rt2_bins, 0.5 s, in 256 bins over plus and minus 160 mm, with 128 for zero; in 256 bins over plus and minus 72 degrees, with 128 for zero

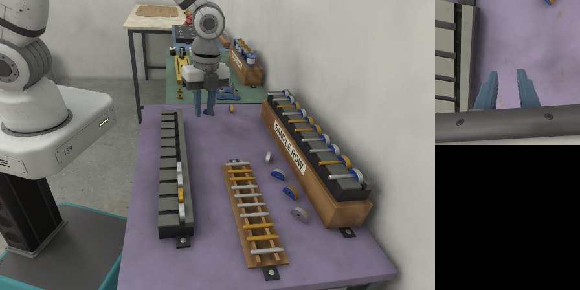R 480 127 69, -1 -1 -100, 78 63 -1, 25. Camera 653 -493 404, -17 81 -57, 97 25 7

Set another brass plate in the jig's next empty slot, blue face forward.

0 125 198 125 128 129 139 198
